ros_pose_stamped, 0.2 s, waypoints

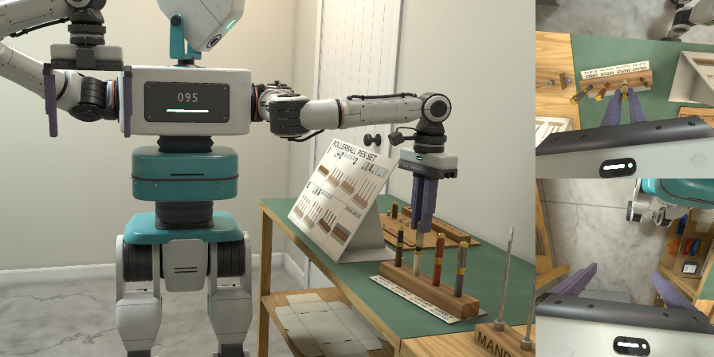R 350 -200 351, 0 0 -100, 0 100 0, 128. L 417 497 155, 0 0 -100, -96 -28 0, 16. Base. Camera 1437 -66 486, -96 20 -21, 20 98 3
right_pose: {position: {x: 0.3497, y: -0.2000, z: 0.3505}, orientation: {x: 0.000, y: -1.000, z: 0.000, w: 0.000}}
right_gripper: {position: 0.1280}
left_pose: {position: {x: 0.4169, y: 0.4966, z: 0.1551}, orientation: {x: 0.800, y: -0.601, z: 0.001, w: 0.000}}
left_gripper: {position: 0.0164}
base: {forward: 0.0000, left: 0.0000, turn_left: 0.000}

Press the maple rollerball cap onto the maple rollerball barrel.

right_pose: {position: {x: 0.3497, y: -0.2000, z: 0.3506}, orientation: {x: 0.000, y: -1.000, z: 0.000, w: 0.000}}
left_pose: {position: {x: 0.4169, y: 0.4966, z: 0.1430}, orientation: {x: 0.799, y: -0.601, z: 0.000, w: 0.000}}
left_gripper: {position: 0.0003}
base: {forward: 0.0003, left: 0.0000, turn_left: 0.000}
